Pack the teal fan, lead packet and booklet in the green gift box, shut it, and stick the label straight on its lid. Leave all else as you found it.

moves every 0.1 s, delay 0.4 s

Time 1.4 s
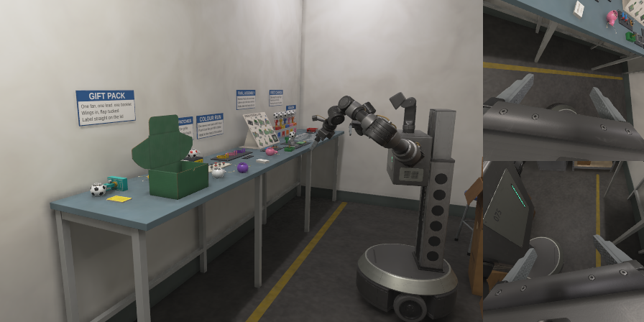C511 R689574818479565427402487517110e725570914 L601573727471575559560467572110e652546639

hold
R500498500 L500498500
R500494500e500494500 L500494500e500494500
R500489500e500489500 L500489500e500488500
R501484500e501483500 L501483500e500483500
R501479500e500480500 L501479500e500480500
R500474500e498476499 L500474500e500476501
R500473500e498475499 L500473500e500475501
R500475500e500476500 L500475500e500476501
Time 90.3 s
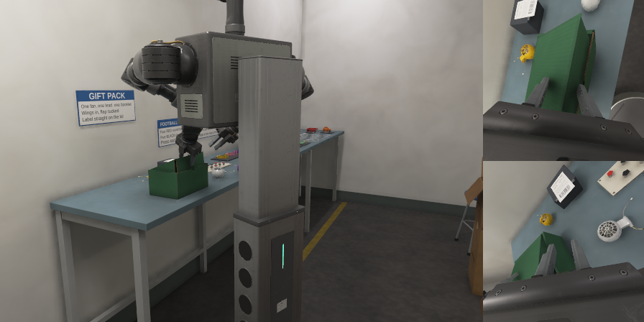C511 R462571690427565520561550561031e570499687 L438579641481580557578548459054e400487597

R477506524486510509500 L502503499492501484500
R477505524486510509500 L501504499492501484500
R478505524485509509500 L501505500492500485500
R478504524485509509500 L501507500492500485500
R480504524485509508500 L501510500493500484500
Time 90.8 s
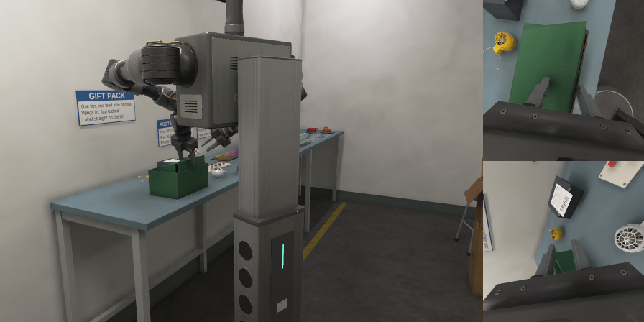C511 R450574702420557517559574533031e562504688 L439579641504589545587520455053e385488588

R481503523485509508500 L500510500495500488500
R483503523486509509500 L499505500497500494500
R489503517489507507500
R496501509494504503500
L499493499
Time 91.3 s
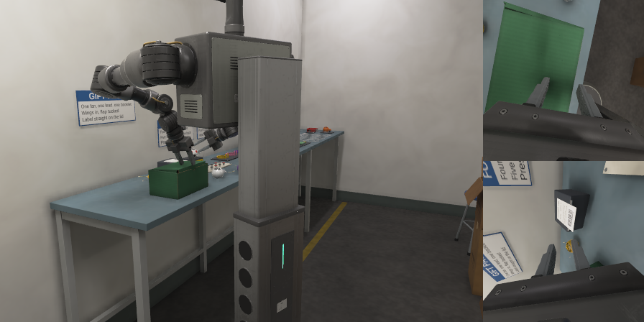C511 R438576716414548516548587501031e551513688 L440583640529590532588488454053e377495580

L498478498
R500500499501500500500 L497462497
L494452494
L494460494
L497480496
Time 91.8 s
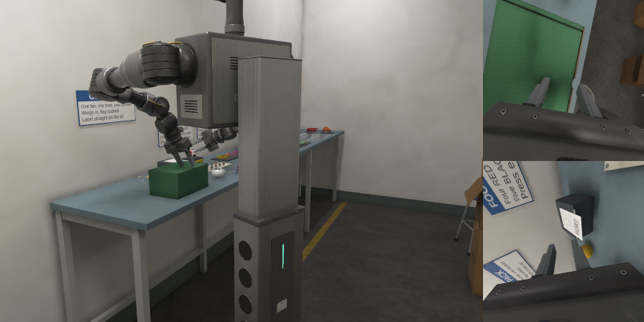C511 R434577723411542518539590482031e546518686 L439583640534589530587483454053e376496579

hold
hold
hold
hold
R495514500501500503500
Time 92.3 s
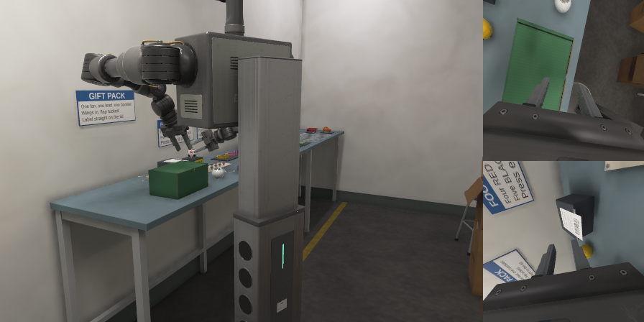C511 R434577723411542518539590483031e546518686 L437565638533589530587483454053e372483576

R491528501501500505500
R488536501501500506500
R487532503501500505500
R486525502501500504500
R484514502501500502496
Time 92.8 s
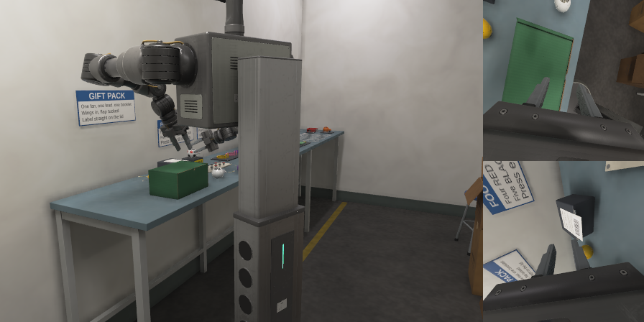C511 R433579723410541518538591483031e544520685 L437565638534589530587483454053e372483576

R482508502
R481505503500501500496
R488503502500501500496
R496500501500500500496
R501499501500500500496
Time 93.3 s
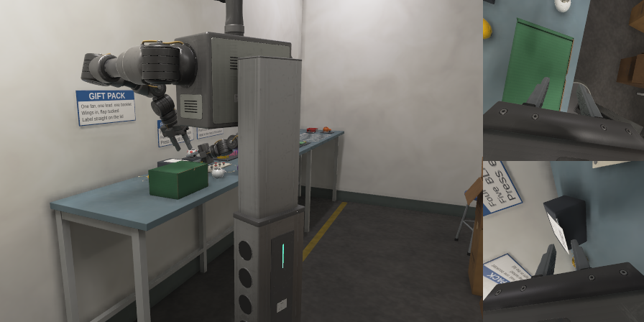C511 R426594724407533518531594485028e530533678 L437565638534589530587483454053e372483576

R501498500500500500496
R500497500500500500496
R499496500500500500496
R500496499500500500496
R500496499500500500497
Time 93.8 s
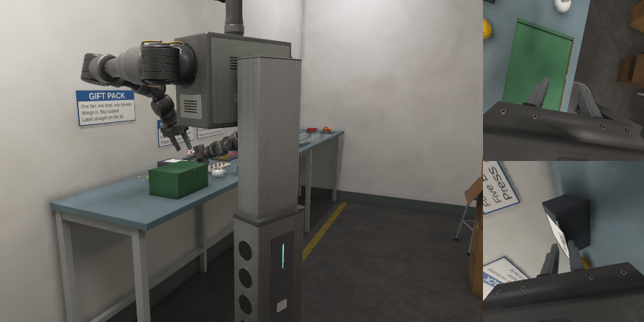C511 R420595725407533518530594484019e523535676 L437565638534589530587483454053e372483576

R501498500500500500497
R500499500
R500500500500500500497
hold
R500497500 L499500501500499500460
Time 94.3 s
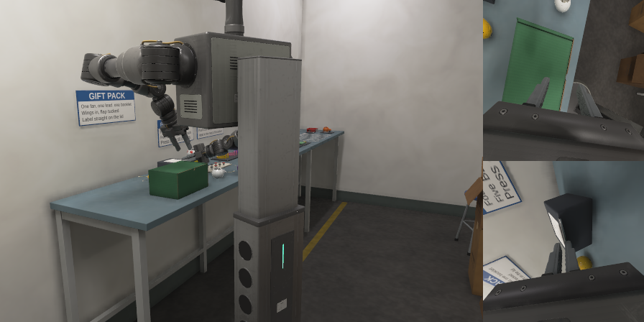C511 R420593725407533518530594484008e525534677 L437565638534589530587483454053e372483576

R504487499e512489509 L494499503503494502500
R509476498e523481515 L488498505505489504500
R512470497e527478516 L485497506506486504500
R510467496 L486497506507485504500
R512467489501498503500 L485498506507485505500
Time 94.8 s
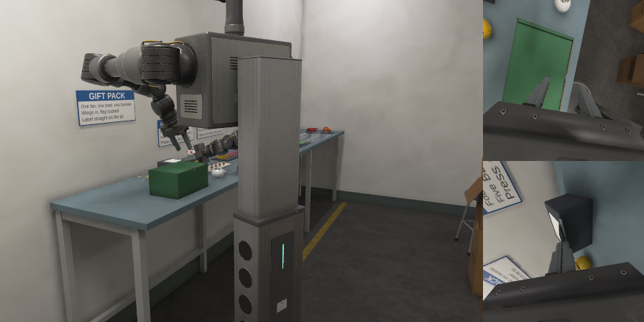C511 R421593725407533518530594484000e525533677 L437565638534589530587483454053e372483576

R515468480502497506500 L484498506506486505500
R518472468503496509500 L484497506506486505500
R519477458503496510500 L485497506506485505500e505496505
R518483452503497509500 L486497505507485504500e504496507
R514488450503497507500 L486498504506487504500
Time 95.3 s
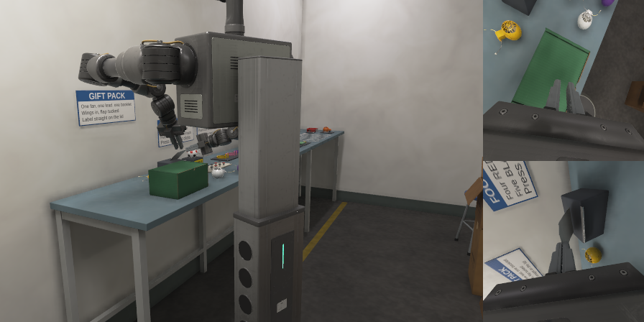C511 R426578723407532518529595485000e539523684 L430564641518587546597493476013e371483574

R511495446503498506500 L490500502504492503500
R508495448503499506500e513511492 L496498502
R508500447502500505500e508515491
R506501448502500504500
R505504446502500504500
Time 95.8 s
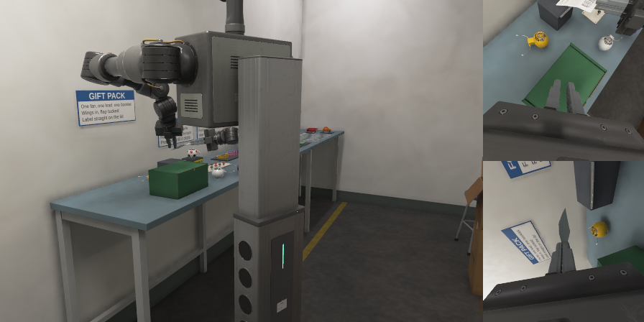C511 R435567701402517514516598492000e556523682 L422563644498582558600502501013e372482576

R503506447502501504500
R501509448501502503500 L500500500
R499511448501503502500
R498512448501504501500e486536472
R497512453500505500500e484535470
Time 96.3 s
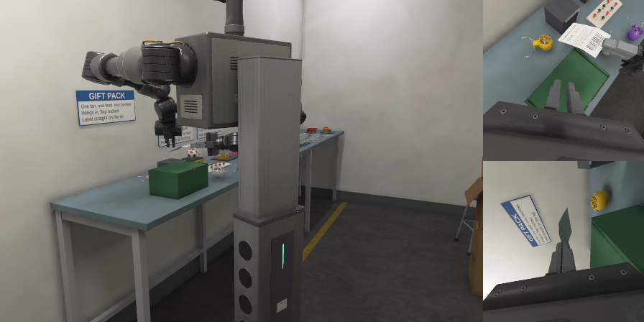C511 R438566673401508515508600496000e561532677 L421562645495581559600503504013e373482577

R497508471
R499504489
hold
hold
hold
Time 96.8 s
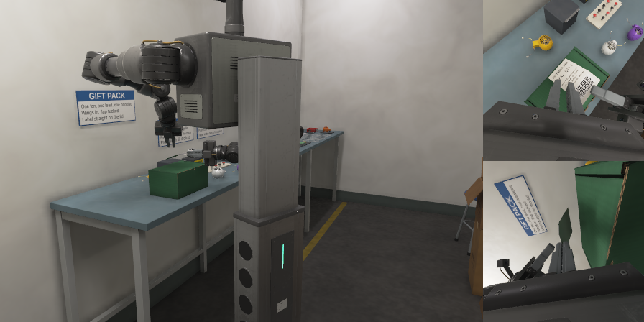C511 R438572646402505521505600498000e555550663 L421562645495581559600503504013e373482577

hold
hold
hold
R500500501
L500501501
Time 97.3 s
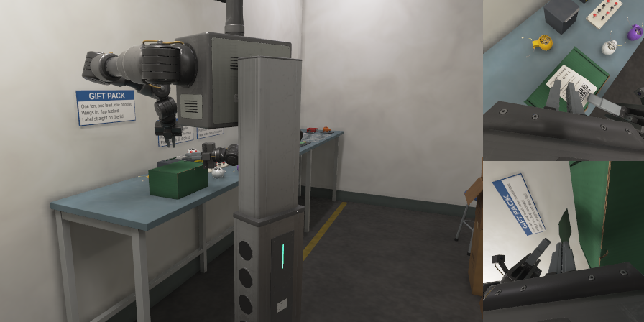C511 R438573643403505522505600497000e554552661 L421562645495581559600503504013e373482577

hold
R499500500
hold
R500500500
R501502500
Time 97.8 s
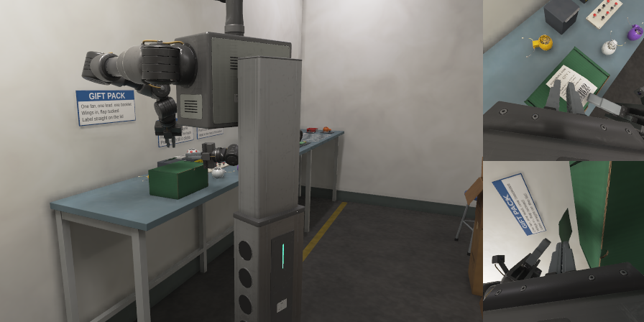C511 R437573643403505522505600497000e554552661 L421562645495581559600503504013e373482577

R504509500
R506516500499500498500 L500502500
R505517500498500494500 L499514505
R503513500496500491500 L499527511499499500500
R501510500494500488500 L499534514
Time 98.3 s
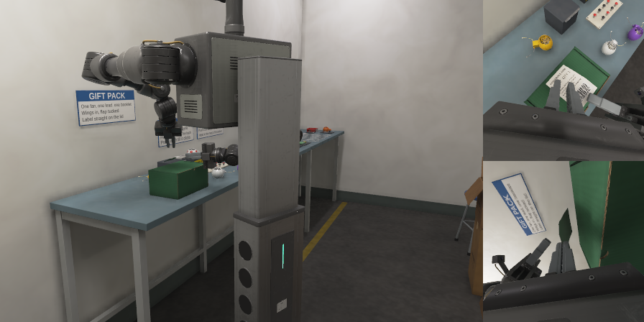C511 R437573643403505522505600497000e554552661 L421563645495581559600503504013e373482577

R500508501493500487500 L499534514
R500504500496500492500 L499529510
L499523505
L500519501
L501516500
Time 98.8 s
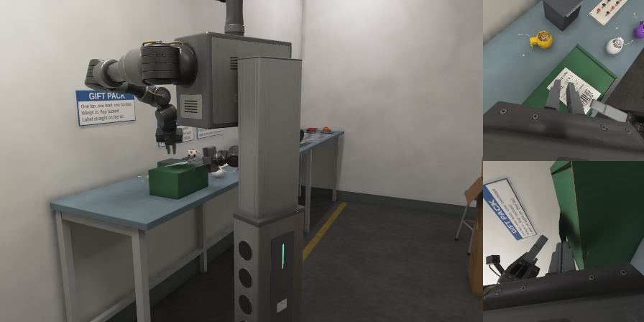C511 R439581643404518521517598491000e556551662 L421572649495581558600503505013e375490578

L500510500
L500504500
hold
hold
R500500500499500500513
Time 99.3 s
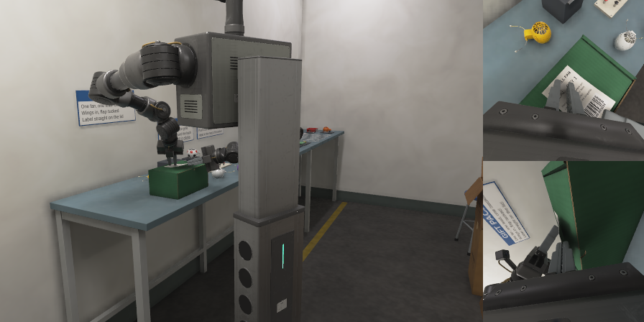C511 R439582643406526520524596488000e555549664 L420585652495581558600503505013e377500579

hold
hold
hold
R504499500
R510497499
